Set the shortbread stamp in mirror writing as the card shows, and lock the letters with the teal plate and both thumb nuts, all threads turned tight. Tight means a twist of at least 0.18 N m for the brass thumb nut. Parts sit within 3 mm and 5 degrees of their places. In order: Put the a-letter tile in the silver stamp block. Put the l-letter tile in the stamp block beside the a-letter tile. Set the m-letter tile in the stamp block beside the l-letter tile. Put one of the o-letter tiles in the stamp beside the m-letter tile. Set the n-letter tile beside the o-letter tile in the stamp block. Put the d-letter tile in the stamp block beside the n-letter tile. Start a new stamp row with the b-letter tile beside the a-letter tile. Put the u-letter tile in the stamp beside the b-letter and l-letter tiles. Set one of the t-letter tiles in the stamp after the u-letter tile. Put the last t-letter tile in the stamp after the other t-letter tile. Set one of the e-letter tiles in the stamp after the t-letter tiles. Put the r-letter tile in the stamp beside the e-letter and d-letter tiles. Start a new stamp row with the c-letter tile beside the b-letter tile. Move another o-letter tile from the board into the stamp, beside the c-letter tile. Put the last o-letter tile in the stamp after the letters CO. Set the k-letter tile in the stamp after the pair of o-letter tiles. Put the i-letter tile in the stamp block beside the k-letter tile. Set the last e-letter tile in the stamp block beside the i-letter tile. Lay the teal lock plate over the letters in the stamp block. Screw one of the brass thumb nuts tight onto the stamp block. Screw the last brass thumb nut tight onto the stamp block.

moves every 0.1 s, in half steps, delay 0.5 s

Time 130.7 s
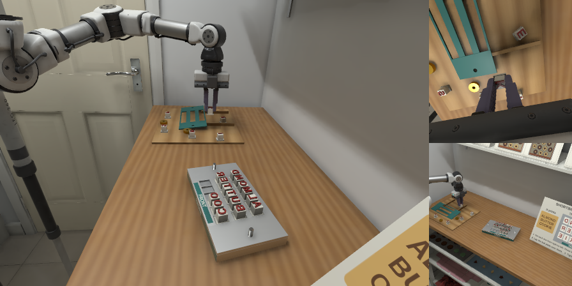C527 R501566428500600501600500498017e416501458

R503500377500616500500
R503502377501614501500
R503502377501614501500
R504504375499614501500
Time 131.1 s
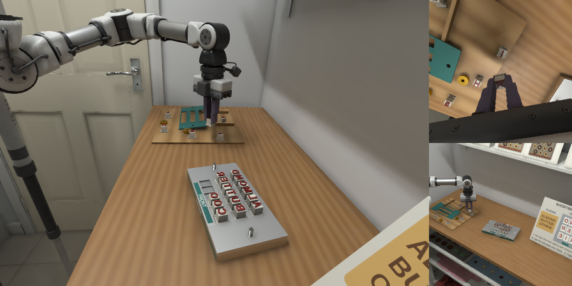C527 R502566403500600501568500426017e427504453

R504506375499612501500
R503508380500606500500
R502512392500590500500
R501516408499572499500
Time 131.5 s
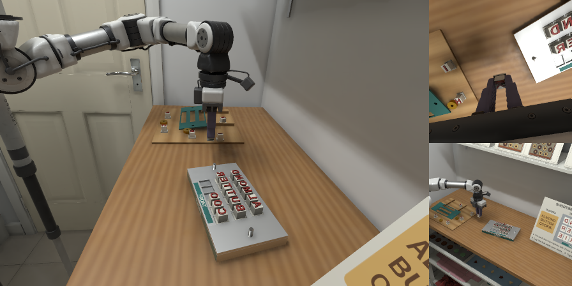C527 R503567378500600501493501400017e441507443

R502516433499548499500
R500514456500530500500
R501508479
R501504493500504500500
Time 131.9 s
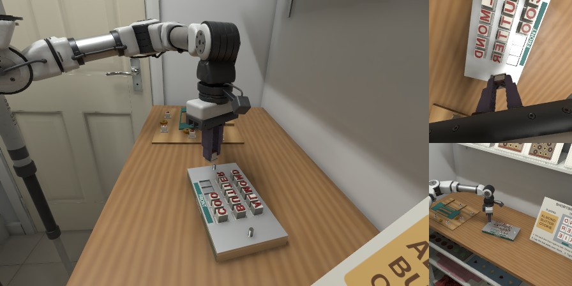C527 R504568353499600501424500434017e455510428

hold
hold
hold
R499514499
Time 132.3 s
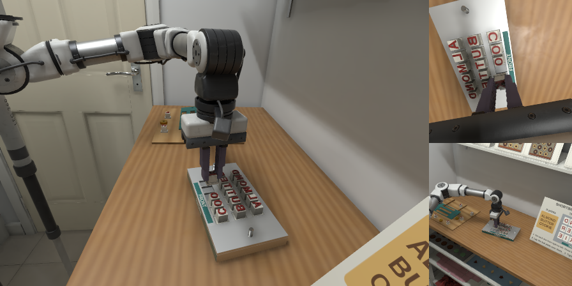C527 R504571338500600501405500468017e461513418

R499528499
R499532499
R500526500
R500516500
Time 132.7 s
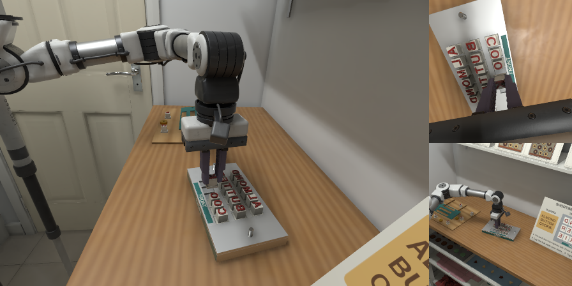C527 R505571338500600501405500469017e462513417

R500512500
R500510500
R500512500
R500508500
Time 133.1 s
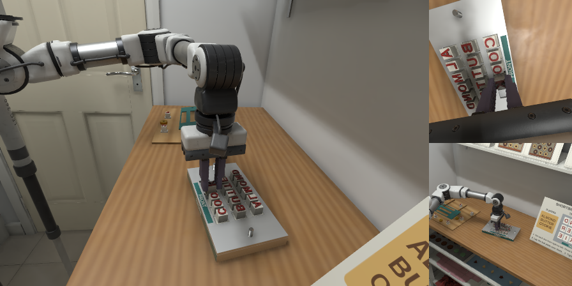C527 R504576337500600501405500469017e462515417

hold
hold
R500504500500500500510
R500504500500500500509
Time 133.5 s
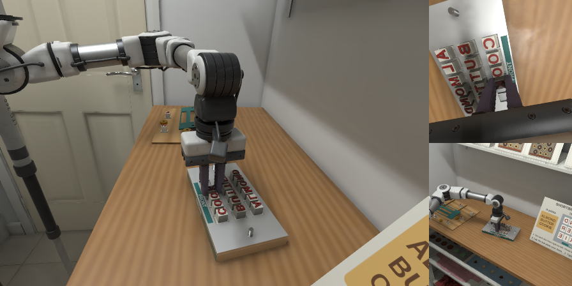C527 R504579337500600501405500469017e462517417

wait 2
R500488500
R500464500
R501452523
R505456562
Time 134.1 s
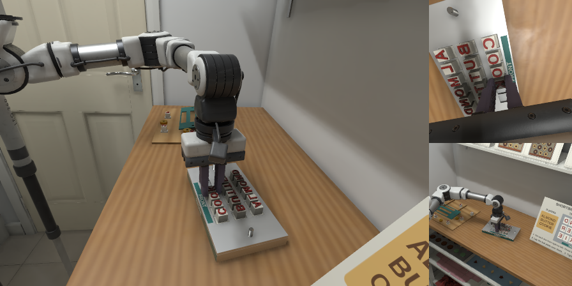C527 R504579337500600501405500469023e462517417

R509472599500502500500
R512486618
R511494623500504500500
R513498624500504500500
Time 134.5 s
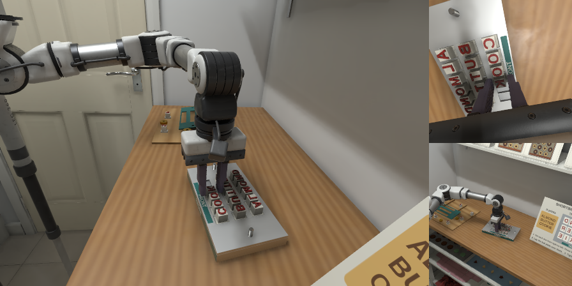C527 R504577337500600501405500469026e462516417

R511500626500504500500
R513504627501504501500
R511506626501504501500
R513510624500504500500
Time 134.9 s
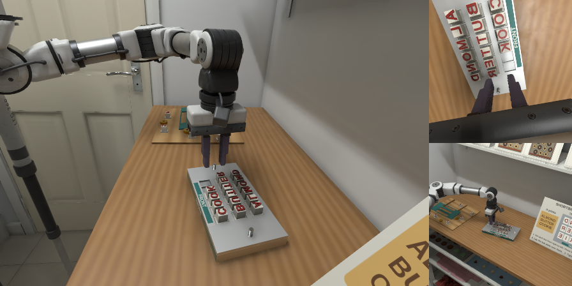C527 R506570354500600500405500470026e455513429

R511512617500504500500
R509516604500504500500
R507518580501504501500
R506520555
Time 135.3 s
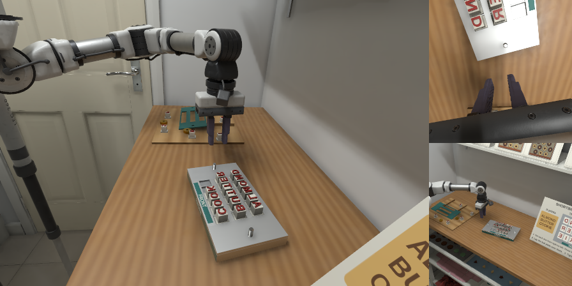C527 R508570380500600500404500473026e443514443

R504514531
R502508516
hold
hold
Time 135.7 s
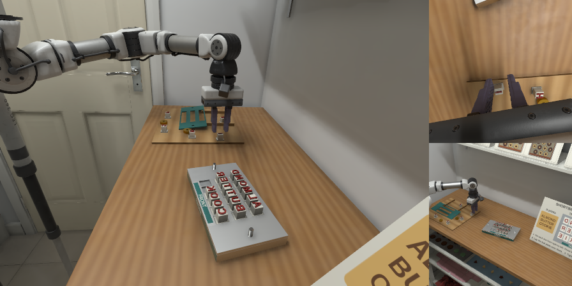C527 R510572403500600500403500476026e433516452

R500500497
R500502497500502500500
R500514497
R500526500500504500500
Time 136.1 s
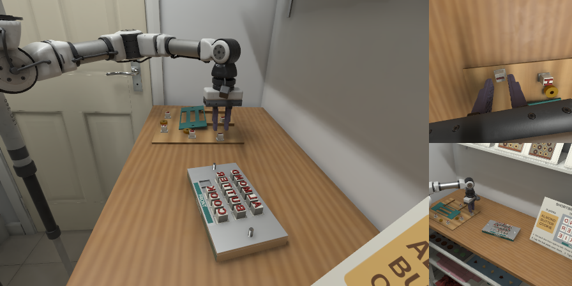C527 R511575411500600500403500477026e431518454

R500532500
R500528500
R500520500
R500512500500500500474
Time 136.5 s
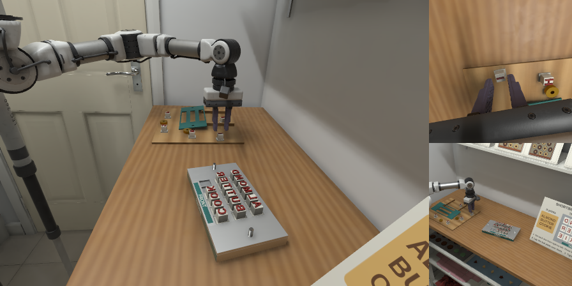C527 R511576411500600500403500478026e431518454

R500506500
hold
hold
hold
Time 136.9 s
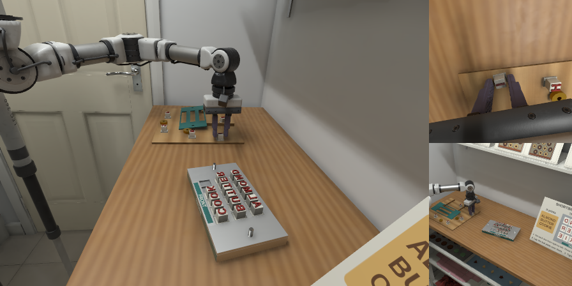C527 R511581411500600500402500479026e431520454

hold
R500494500
R500472500
R498446493
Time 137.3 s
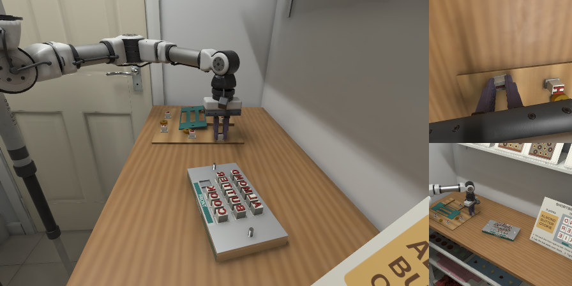C527 R511583411500600500402500479017e431521454

R494434459
R489436418500498500500
R486456383500496500500
R484476367500494500500
R484494362500494500500
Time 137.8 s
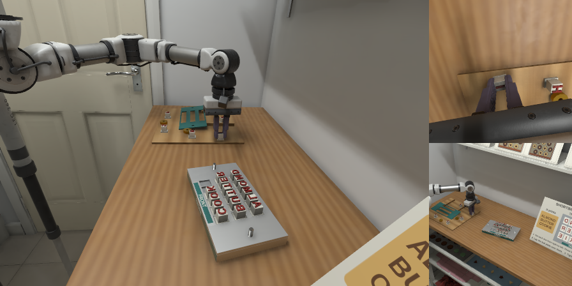C527 R511581411500600500402500479017e431520454

R483500360500494500500
R483504360497494500500e560504436
R481508362497494500500
R485514373
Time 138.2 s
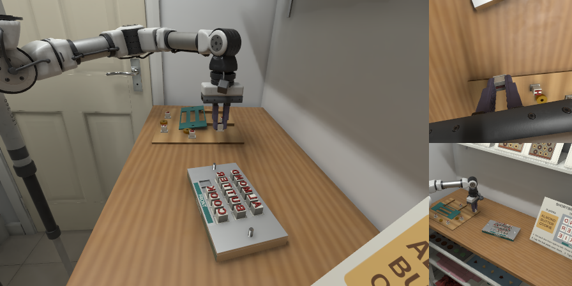C527 R509569397500600500403500478017e436513450

R486516389500496500500
R490518417500496500500
R493518444500496500500
R496512475
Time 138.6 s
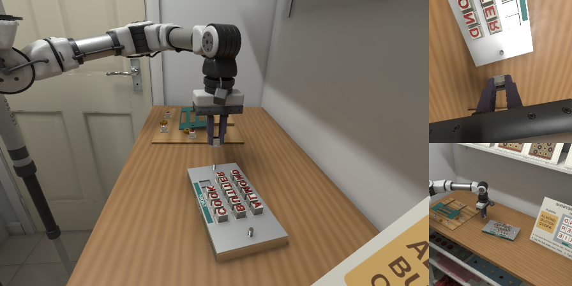C527 R506568369500600501404500473017e448511438

R500504492
hold
hold
R500514500
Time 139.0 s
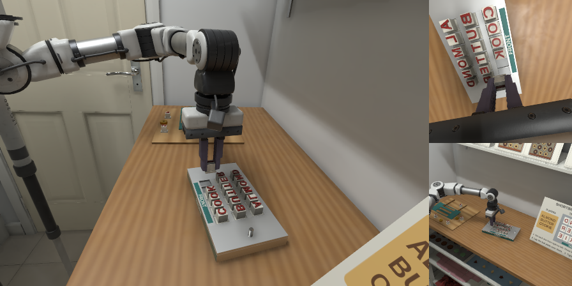C527 R503571346500600501404500470017e458512424

R500528500
R501532499
R501524499
R500516500
R499512501
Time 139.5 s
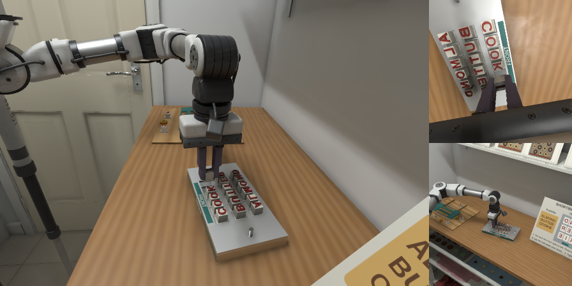C527 R503573343500600500405500469017e459513422

R500510500
R500510500
R500508500
R500504500
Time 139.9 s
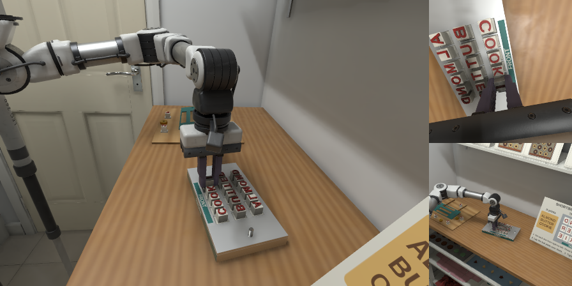C527 R503578343499600501405500469017e460515421

hold
hold
R500504500500500500510
R500504500500500500509
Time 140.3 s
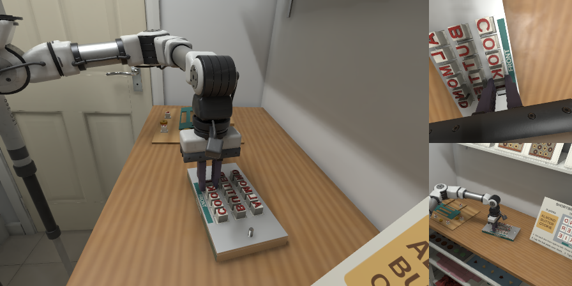C527 R503580343499600500405500469017e460516422

hold
hold
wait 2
R500486500
R500462500
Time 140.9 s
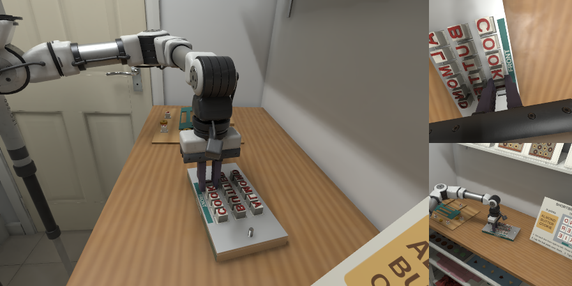C527 R503580343500600501405500469017e460516422

R502448521501494499500
R506452561500480500500
R512470596500458500500
R514484614500432500500
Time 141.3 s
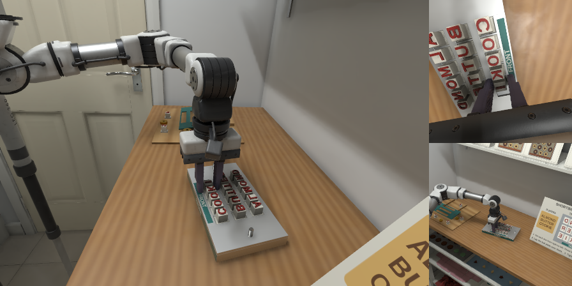C527 R503581343499600501405500469026e460517422

R514494617500410500500
R514496620500392500500
R514498620500384500500
R514500620500380500500
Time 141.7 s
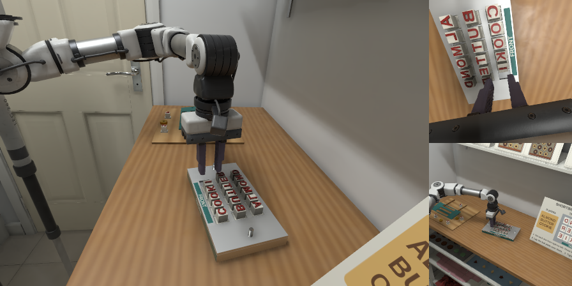C527 R504571350500600501408500461026e457512425

R514500620501380499500e448492547
R514500620501382499500e450494541
R514500620499382499500e453490535
R514500620499382499500e457486528
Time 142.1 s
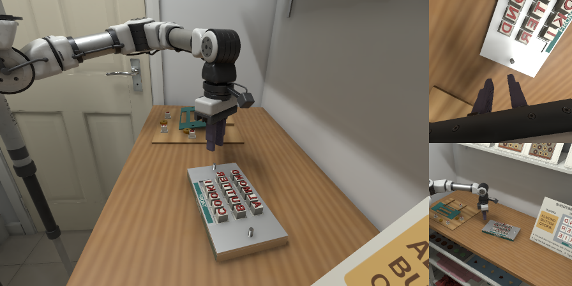C527 R506570374500600501451500413026e446509439

R514502620500380500500
R514504620501380499500
R515506618501380499500
R512508618500382500500
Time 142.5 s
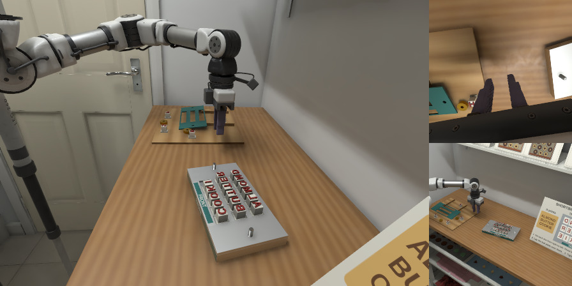C527 R509570398500600501532501405026e436507448

R512512610499388499500
R512516596499400499500
R511518573501422499500
R506518552501450501500
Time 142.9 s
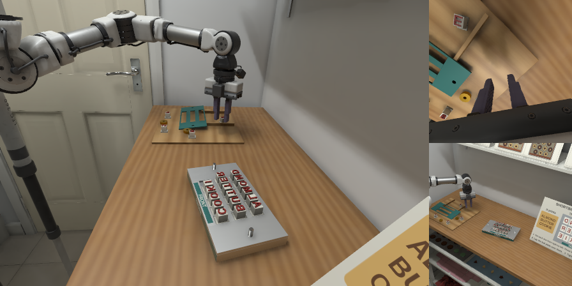C527 R511571423500600500592500461026e427504453

R504514528500474500500
R502508513500490500500
hold
hold
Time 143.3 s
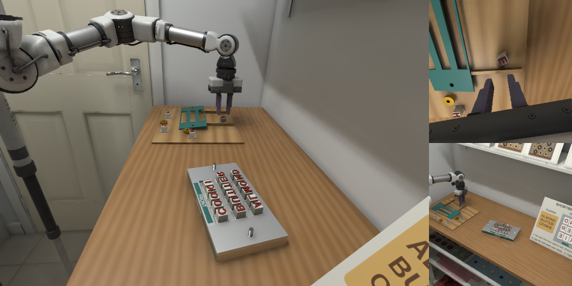C527 R514573444500600499594500534026e424504455

hold
R499514499501498499500
R499526499500494500500
R499534499
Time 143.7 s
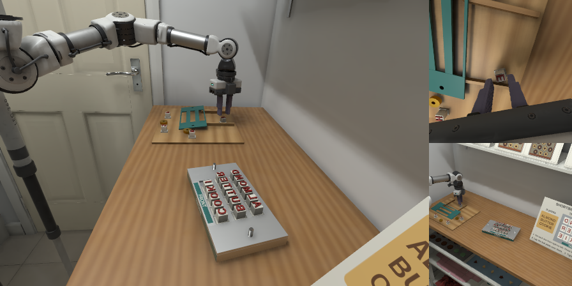C527 R514576449500600500586501550026e425506455

R500528500500498500500
R500520500
R500512500500500500474
hold
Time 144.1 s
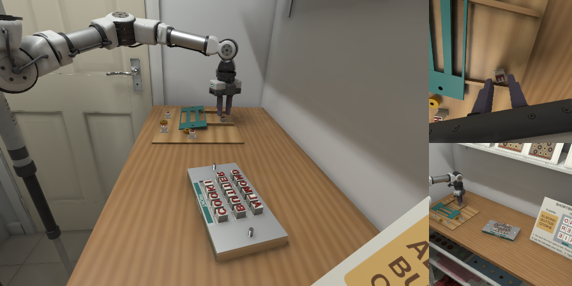C527 R514577449500600500586500551026e425506455

hold
hold
hold
hold
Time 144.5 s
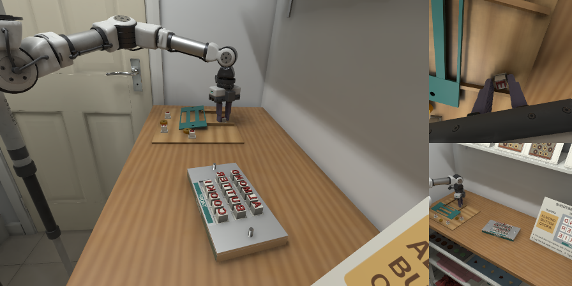C527 R514582449500600500585500552026e425508456

R500496500
R500474500
R500450494500502500500
R498434470500512500500
R492438441500528500500
R487456411500554500500
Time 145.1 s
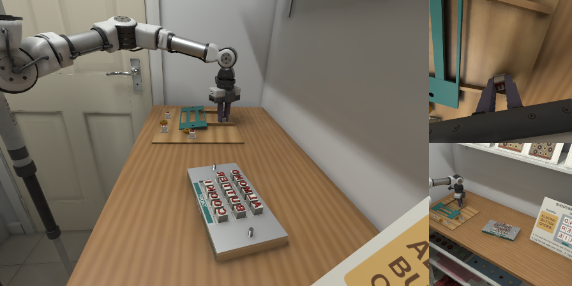C527 R514583449500600500585500552017e425509456

R484478394500578500500
R483490383500600500500e511502494
R485494382501614501500e522512491
R483498383501620501500e528514488
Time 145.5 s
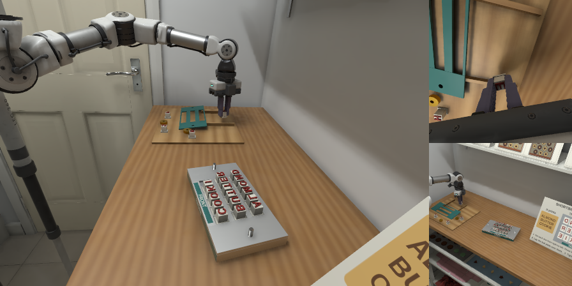C527 R514574447500600500587500550017e424505455

R483500383500620503500
R483500383499620501500
R485500384499620501500
R485502384500620500500
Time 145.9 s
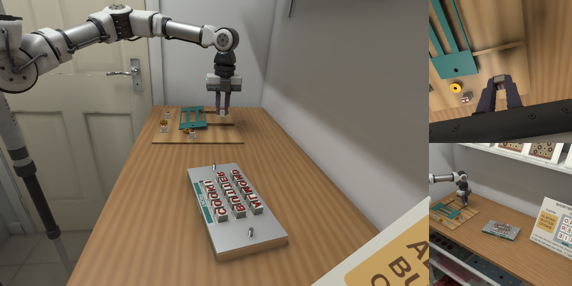C527 R511568427500600500600500502017e425501454

R483502383500620500500
R483502383500620500500
R483504383499620501500
R485506384500620500500
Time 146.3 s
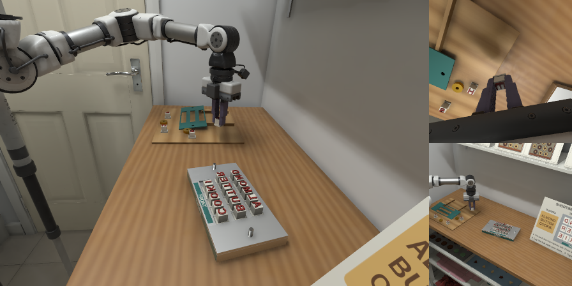C527 R508568403500600500568500426017e431504450

R484510389500618500500
R485512401500608500500
R487516417500592500500
R492516441500564500500
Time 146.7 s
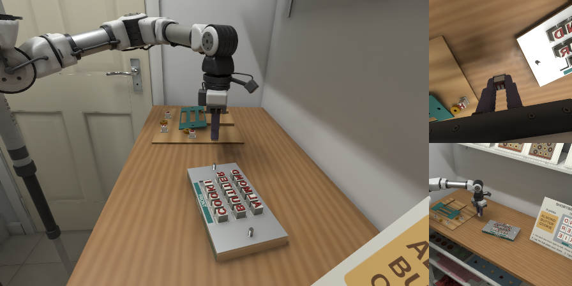C527 R505568380500600500490500401017e441507443

R496514461500540500500
R498508482500518500500
hold
R500500500
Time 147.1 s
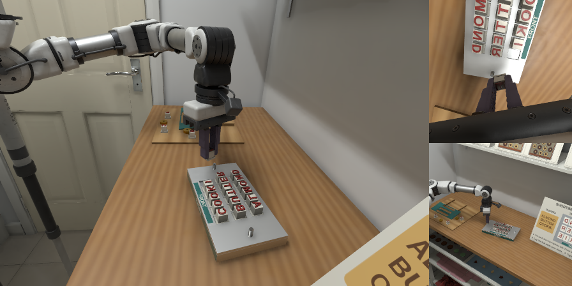C527 R502570357500600500420500440017e452510432

hold
hold
R500514500
R500528500
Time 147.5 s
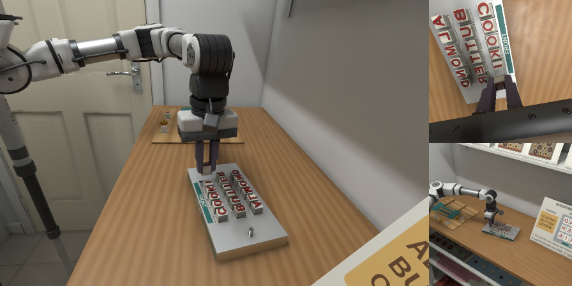C527 R501572348500600500405500469017e456513426

R500532500
R500524500
R500518500
R500512500
R500510500e501516501
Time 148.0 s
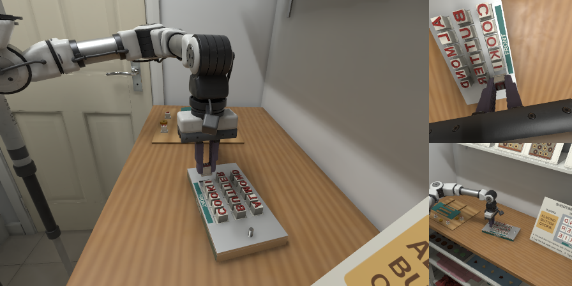C527 R501573348500600500405500469017e456513426

R500510500e501516501
R500508500e500510503
hold
hold
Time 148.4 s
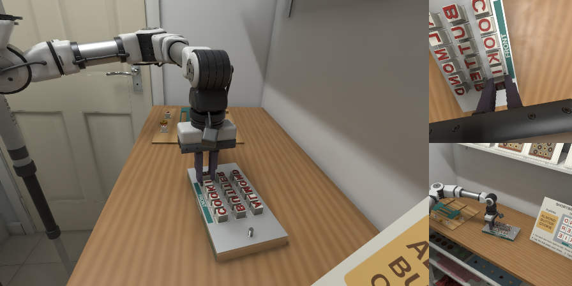C527 R501579348500600500405500469017e457516427

hold
R500504500500500500510
R500504500500500500509
hold
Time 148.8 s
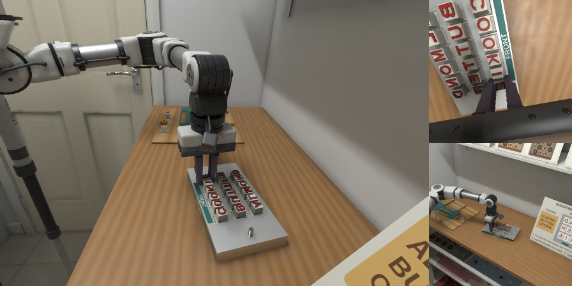C527 R501580348500600500405500469017e457518427

hold
R500498500
R500488500
R500478500500500500540
R500470500500500500540
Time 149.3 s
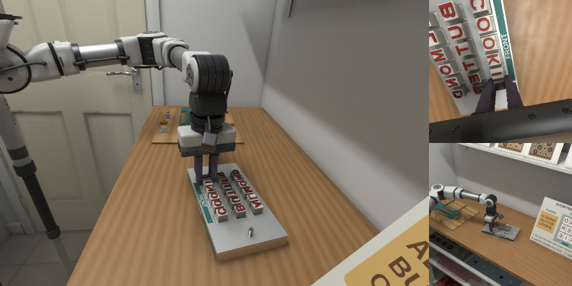C527 R501580348500600500405500469025e457518427

R500468500500500500540
R500478500500500500540
R500490500500500500540
R500500500499500501540
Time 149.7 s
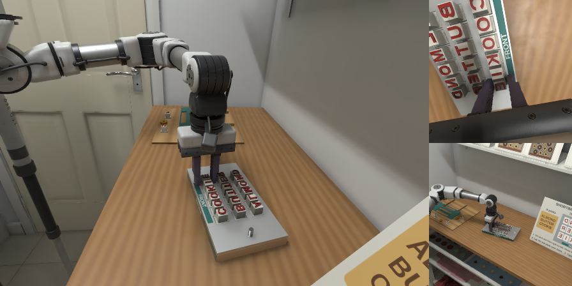C527 R501580348500600500405500469026e457518427

R500500500500500500539
hold
R500500500
hold
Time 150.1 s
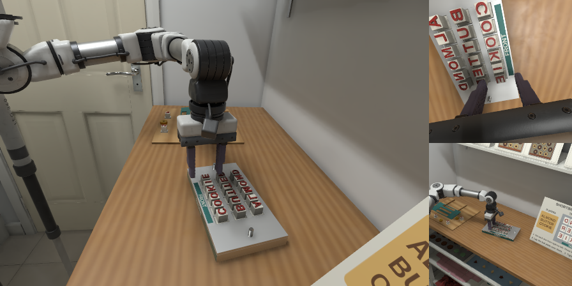C527 R501574348500600500405500469057e457515427

hold
R500500503
R503500511
R508500529500502500500e488492516
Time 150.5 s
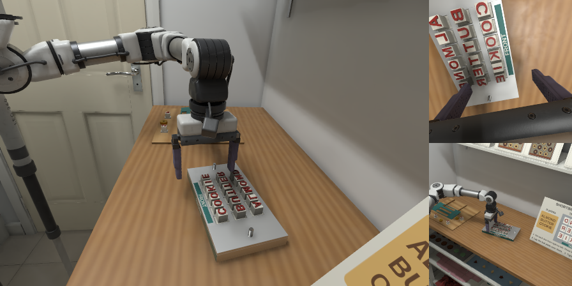C527 R501574348500600500405500469110e457515427

R514498552499504499500e477488530
R519496576499506499500e463486548
R520496598497506497500e452484560
R521496618497506497500e441478566
R516496635498508496500e429476570
R508494650498508496500e417474571
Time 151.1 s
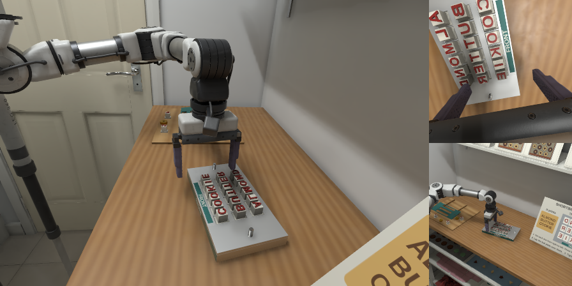C527 R502574350500600500405500469110e455514428

R497494661500508494500e407472570
R488492667500508494500e402472564
R476494669503510494500e393472559
R464494667503508494500e391472549
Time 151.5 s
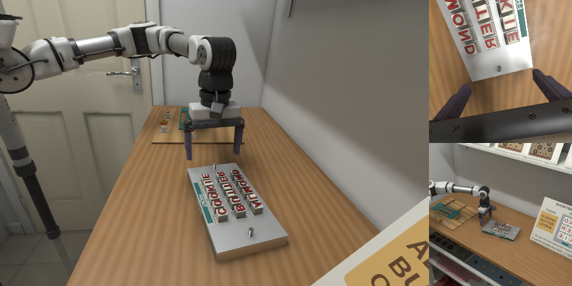C527 R506573369502600498404501473110e446511439

R454494660503508494500e392470539
R448494649504508496500e395472530
R443496633504506496500e403476522
R444496615504506496500e414478513
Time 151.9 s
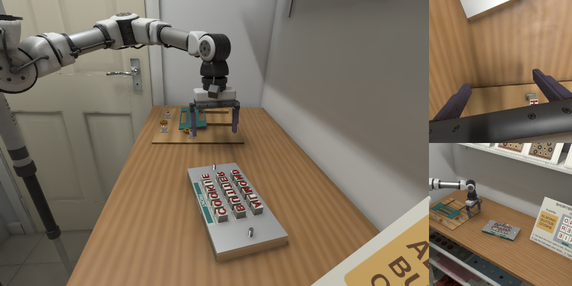C527 R505572401505600497402505479110e428505453

R449496598504504496500e427482508
R454496578504504498500e442486503
R465496555e458488501
R477498533503502500500
